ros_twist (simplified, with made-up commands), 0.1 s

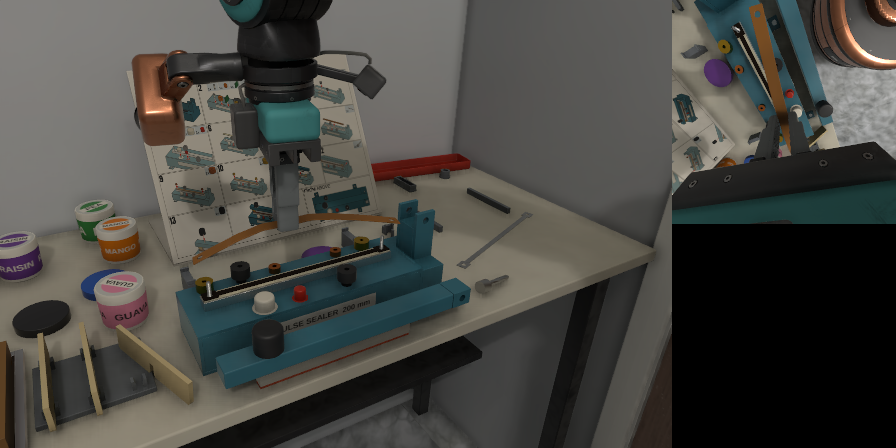R 516 232 147, 0 0 -100, -100 -3 0, 14. Camera 33 313 379, 86 -24 -45, -27 -96 0

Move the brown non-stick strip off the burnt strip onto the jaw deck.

twist: {linear: {x: 0.000, y: 0.000, z: 0.000}, angular: {x: 0.00, y: 0.00, z: 0.00}}
gripper: {position: 0.009}
